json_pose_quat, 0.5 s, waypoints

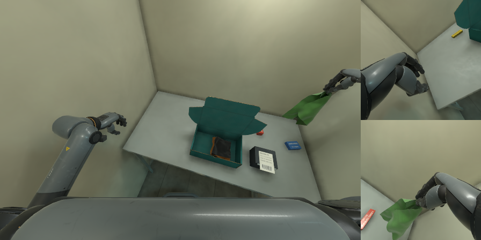R 564 -686 416, 20 -4 -98, 96 -21 20, 0, tips 16 37 124, 24 51 125, 6 50 125, -14 43 56. L 442 303 267, 9 -3 -100, -95 28 -9, 30, tips 17 -24 124, 26 -70 124, 6 -70 124, -15 -70 121. Base. Head 0 54. Camera 123 0 783, 58 0 -81, 0 -100 0
{"right": {"position": [0.564, -0.686, 0.416], "rotation": [0.078, 0.775, 0.624, 0.066], "gripper": 0.000, "thumb": [0.016, 0.037, 0.124], "index": [0.024, 0.051, 0.125], "middle": [0.006, 0.050, 0.125], "ring": [-0.014, 0.043, 0.056]}, "left": {"position": [0.442, 0.303, 0.267], "rotation": [0.026, -0.597, 0.801, -0.039], "gripper": 0.030, "thumb": [0.017, -0.024, 0.124], "index": [0.026, -0.070, 0.124], "middle": [0.006, -0.070, 0.124], "ring": [-0.015, -0.070, 0.121]}, "base": [0.000, 0.000, 0.000], "head": [0.001, 0.949]}

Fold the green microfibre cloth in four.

{"right": {"position": [0.564, -0.687, 0.455], "thumb": [0.019, 0.059, 0.116], "index": [0.023, 0.041, 0.121], "middle": [0.006, 0.041, 0.120], "ring": [-0.013, 0.043, 0.056]}, "left": {"position": [0.441, 0.303, 0.306], "thumb": [0.017, -0.025, 0.124], "index": [0.025, -0.069, 0.125], "ring": [-0.014, -0.070, 0.121]}}
